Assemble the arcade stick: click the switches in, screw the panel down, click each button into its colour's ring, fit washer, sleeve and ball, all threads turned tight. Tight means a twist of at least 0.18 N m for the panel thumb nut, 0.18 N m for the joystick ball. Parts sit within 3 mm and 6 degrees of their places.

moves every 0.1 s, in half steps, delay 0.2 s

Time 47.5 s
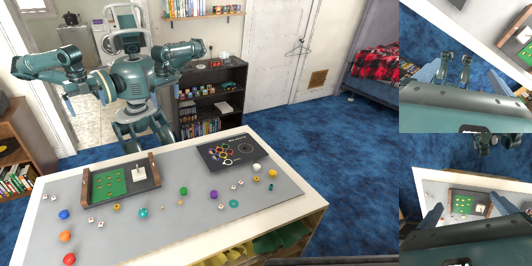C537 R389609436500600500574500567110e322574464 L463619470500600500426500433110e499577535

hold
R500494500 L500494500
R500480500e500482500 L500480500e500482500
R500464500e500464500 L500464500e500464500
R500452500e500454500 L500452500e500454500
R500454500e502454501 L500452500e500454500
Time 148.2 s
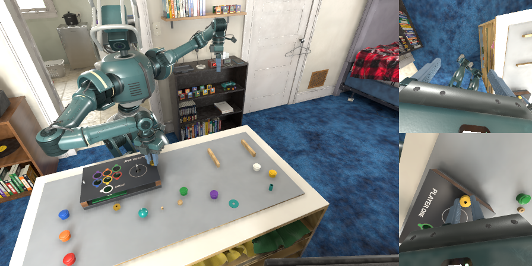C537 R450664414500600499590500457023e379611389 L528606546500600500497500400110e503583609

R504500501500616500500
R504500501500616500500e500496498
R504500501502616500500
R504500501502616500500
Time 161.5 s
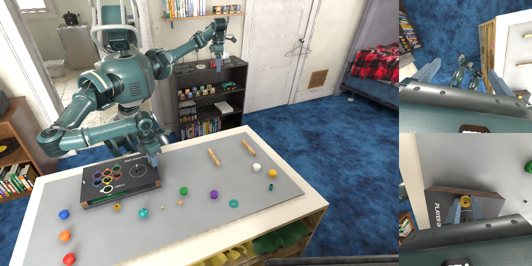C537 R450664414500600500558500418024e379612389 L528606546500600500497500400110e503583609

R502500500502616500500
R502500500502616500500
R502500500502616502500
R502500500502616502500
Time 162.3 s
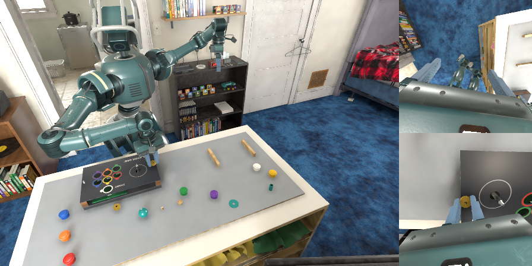C537 R450664414500600500413500451023e379613389 L528606546500600500497500400110e503584609

R502500500500616502500
R502500500500608500500
R502500500502568500500
R502498500502526500500
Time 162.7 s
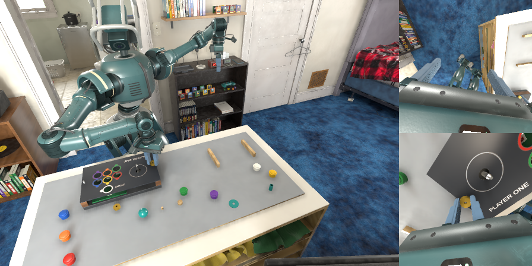C537 R450664414500600499405500531023e379613389 L528606547500600500497500400110e503583609

hold
R504498501500500500500
R504498501500500500500
hold
hold
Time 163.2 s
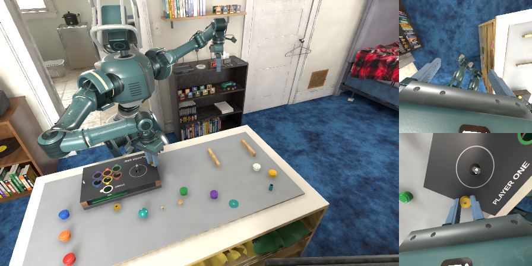C537 R450665414500600500414500551023e379614389 L528606546500600500497500400110e503583609

R502498500
R500498500500498500511
hold
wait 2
R500500500500494500500
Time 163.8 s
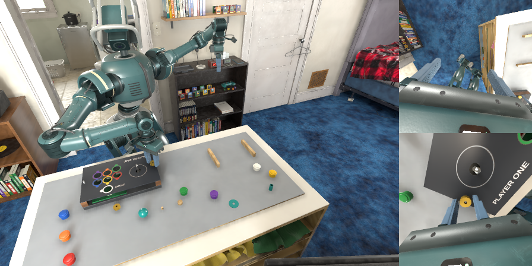C537 R450664414500600500414500550034e379614389 L528606547500600500498500400110e503583609

R500500500500456500500
R500500500500414498500
R500500500500394498500
R500502500500390500500e500492498
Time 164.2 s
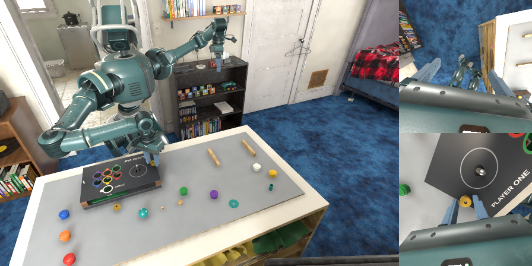C537 R450664414500600500405500531034e379614389 L528606547500600500497500400110e503583609

R500502500500388500500
R500500500500388498500
R500498500500390498500
R500500500498390498500
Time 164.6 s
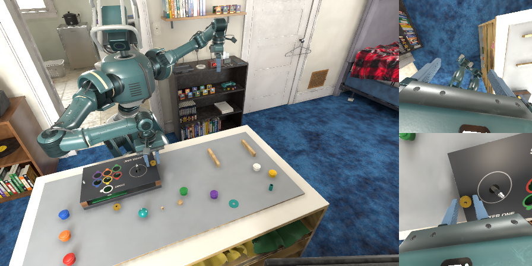C537 R450665414500600500407500463034e379613389 L528606547500600500497500400110e503583609

R500500500498388498500
R500500500500388500500
R500500500500388500500
R500500500500388498500e500492500
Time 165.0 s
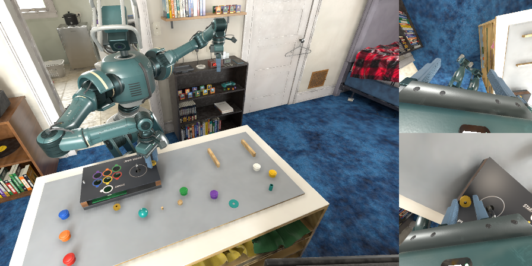C537 R450664414500600500472500404034e379613389 L528606547500600500497500400110e503583609

R500500500500390498500
R500500500500390498500
R500502500498388500500
R500500500498388500500
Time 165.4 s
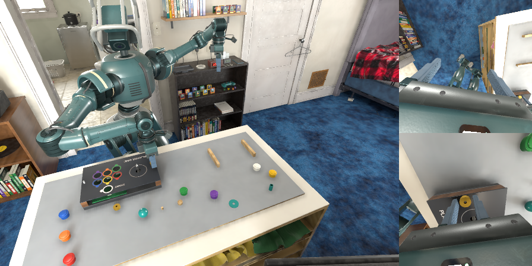C537 R450664414500600500549500413034e379612389 L528606547500600500497500400110e503583609

R500500500500390500500
R500500500500390498500
R500500500500388498500e500494500
R500500500500388500500
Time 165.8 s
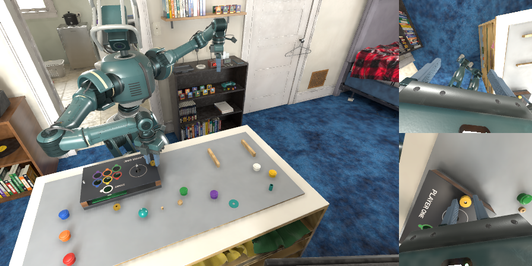C537 R450664414500600500594500465034e379612389 L528606547500600500497500400110e503583609

R500500500500390500500
R500500500500396498500
R500500500500432498500
hold
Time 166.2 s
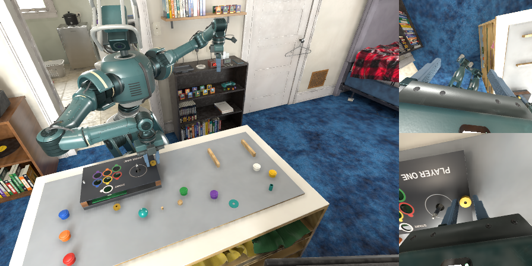C537 R450664414500600500586500552034e379611389 L528606547500600500497500400110e503583609

hold
R500500500500500500466
hold
hold
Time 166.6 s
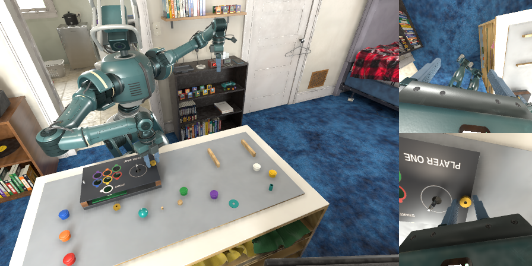C537 R450664414500600500573500568034e379612389 L528606547500600500497500400110e503583609

hold
R500500500500508502500
R500500500500548502500
R500500500500590502500e500492498
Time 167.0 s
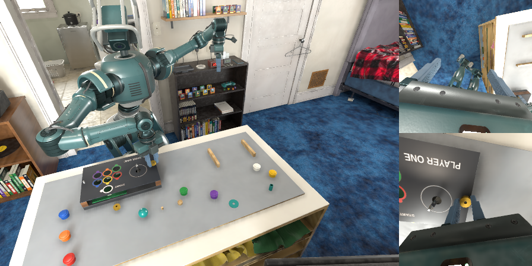C537 R450664414500600500573500568024e379612389 L528606547500600500497500400110e503583609

R500500500500610502500
R500500500500614502500
R500500500500616502500
R500500500500616502500
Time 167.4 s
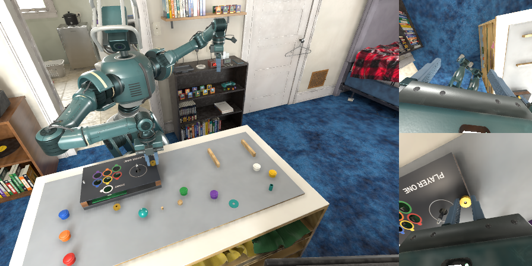C537 R450664414500600500599500512024e379611388 L528606547500600500497500400110e503584609

R500500500502616502500
R500500500502616502500
R500500500502616502500
R500500500502616502500
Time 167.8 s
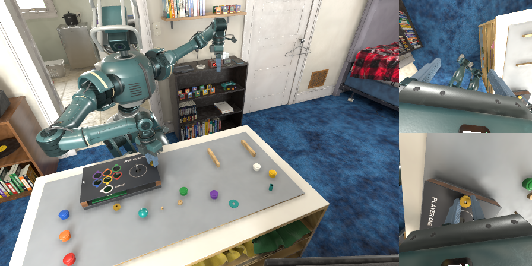C537 R450665414500600500575500434024e379612389 L528606547500600500497500400110e503584609

R500500500502616502500
R500500500502616502500e502498500
R500500500502616500500
R500500500502616500500
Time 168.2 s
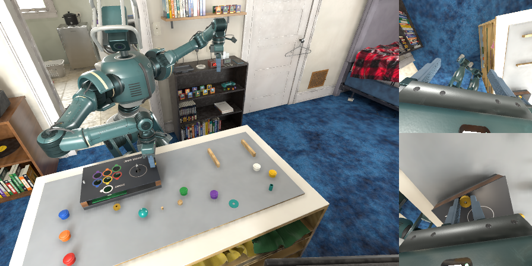C537 R450665414500600499512499401024e379613389 L528606547500600500497500400110e503584609

R500500500502616500500
R500500500502616500500
R500500500500616502500
R500500500500614502500e500494498
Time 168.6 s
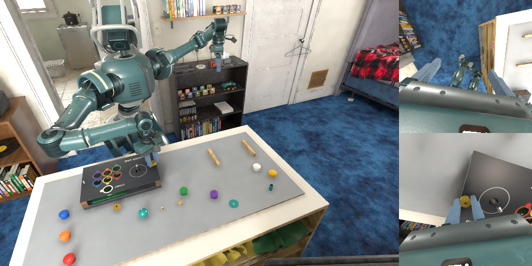C537 R450665414500600500427500432024e379613389 L528606547500600500497500400110e503583609

R500500500500596502500
R500500500502576500500
R500500500500492500500 L500500500
hold
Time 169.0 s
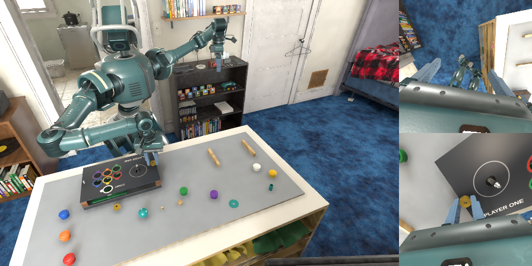C537 R450665414500600500400500498025e379613389 L528606547500600500498500400110e503583609

hold
hold
hold
R500500500500516500500
R500500500500530500500
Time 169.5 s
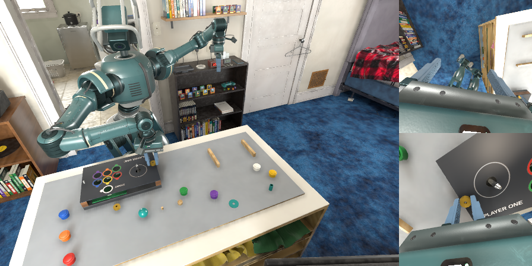C537 R450665414500600500401500489024e379613389 L528606547500600500497500400110e503583609

R500500500500526500500
hold
hold
R500500500500504500510
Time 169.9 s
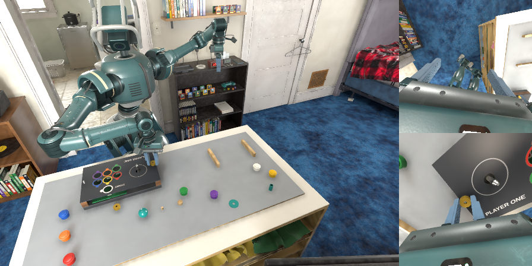C537 R450665414500600499400500501024e379613389 L528606547500600500497500400110e503583609

hold
hold
hold
R500498500
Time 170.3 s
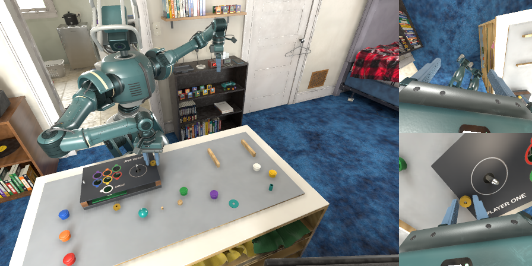C537 R450665414500600499400500503034e379613389 L528606547500600500497500400110e503583609

R500486500
R499470496500498500500
R488450478500486500500
R471440455500472500500
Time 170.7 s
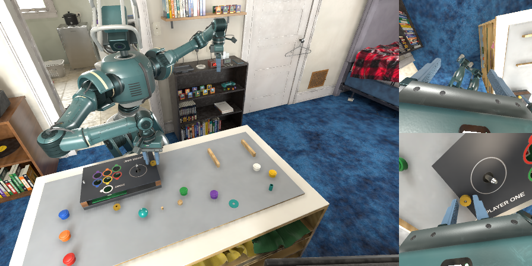C537 R450663414500600499400500503034e379613389 L528606547500600500497500400110e503583609

R452448423500460500500
R437468402500454500500
R431498391500452500500
R431526391498450500500
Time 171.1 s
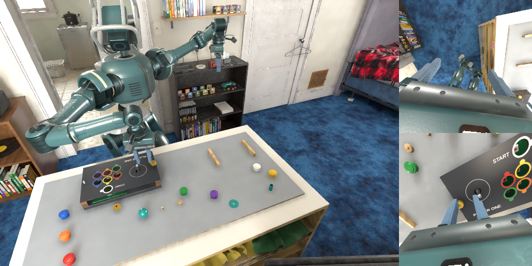C537 R443652402500600500402500481034e371609389 L528606547500600499497499400110e503583609

R434538396498450500500
R441538405498452500500
R452534421498456500500
R464530439498464500500
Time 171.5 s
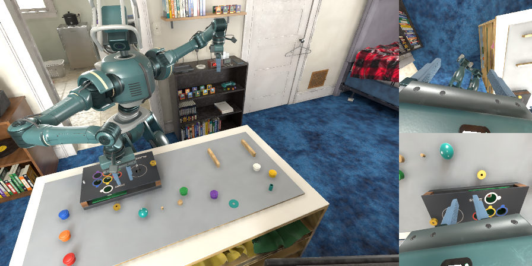C537 R428657380500600500414500449034e355606393 L528606547500600499497499400110e503583609

R477526466498478500500
R490524486
hold
R500504500
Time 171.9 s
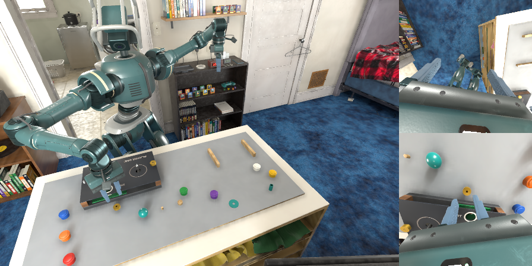C537 R422663370500600500427500431034e351605395 L528606547500600500497500400110e503583609

hold
R500500500
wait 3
R500508500
R500520500
R500536498
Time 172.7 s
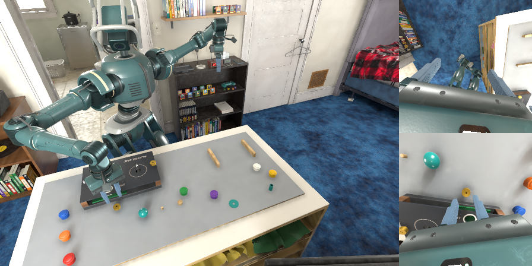C537 R422664369500600499427500432034e350605395 L528606547500600500497500400110e503583609

R499546496
R498546498
R500540498
R500528500
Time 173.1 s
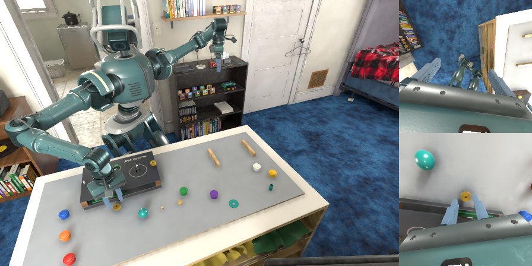C537 R421672369500600499427500432034e351606395 L528606547500600500497500400110e503583609

R500518500
hold
hold
hold
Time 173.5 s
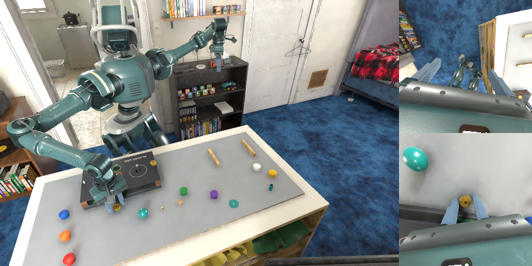C537 R421677369500600499427500431034e352607395 L528606547500600500497500400110e503583609

R500500500500500500466
hold
hold
hold
hold
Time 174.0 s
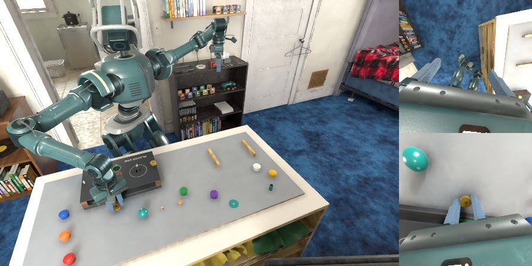C537 R421678369500600499427500432025e352607395 L528606547500600500497500400110e503583609

hold
R500496500
R500492500
R500484500
R500478500
R500470500
